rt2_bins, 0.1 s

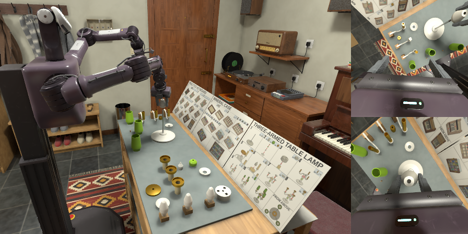R 572 113 245, 18 29 -94, 85 -52 0, 45. L 528 364 371, 18 -11 -98, -53 -85 0, 110. Base. Camera 195 -1059 714, 34 85 -41, 93 -36 1

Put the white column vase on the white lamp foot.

0 128 128 124 128 128 128 172 128 128 128 128 128 128 0 128 128 128
